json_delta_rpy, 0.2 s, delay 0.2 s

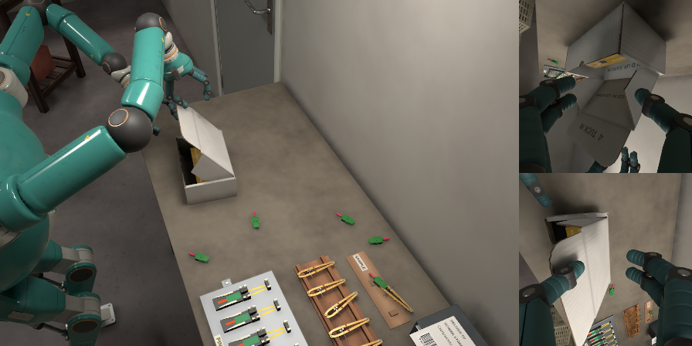R 578 62 245, 34 -5 -94, 93 -11 34, 49, tips 0 -34 146, 12 32 146, -12 32 147. L 492 127 134, 42 -74 -52, 85 52 -5, 69, tips 0 44 146, 12 -43 147, -12 -43 147. Base. Camera 403 -938 986, 24 65 -72, 94 -35 -1

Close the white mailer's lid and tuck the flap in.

{"left": {"position": {"x": -1.7, "y": 0.2, "z": -2.9}, "rotation": {"roll": -1.6, "pitch": -1.1, "yaw": -4.3}}}
